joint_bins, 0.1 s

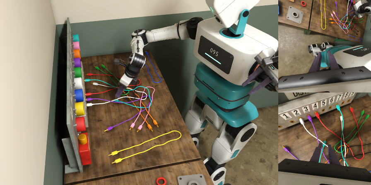R joints 64 44 -68 111 50 -109 108, 490 -277 74, 26 -33 -91, -79 -62 0, 28. L joints 136 86 -71 138 154 -101 77, 164 222 340, 3 -41 -91, 4 -91 41, 28. Torso joints 384. Base. Camera 896 660 953, -37 -66 -65, -87 49 0

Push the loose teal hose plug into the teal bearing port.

128 128 127 128 128 129 128 55 128 128 128 128 128 128 128 57 128 128 128 128
